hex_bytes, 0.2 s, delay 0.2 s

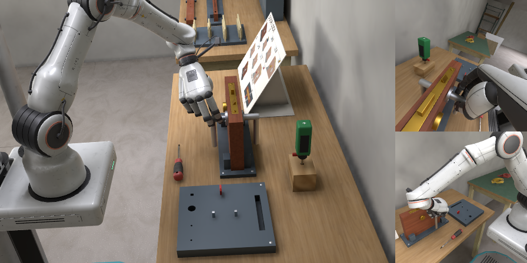R -6 861 1304, 30 95 -4, 0 -5 -100, 16, tips 18 47 176, 34 84 178, 7 84 178, -14 61 79, -31 59 72. Base. Camera 1021, -4 57 82, 100 8 0

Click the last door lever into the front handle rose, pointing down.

8017FD7EC800800800D538047DD80280281F80080382E804800800800800800800800800800
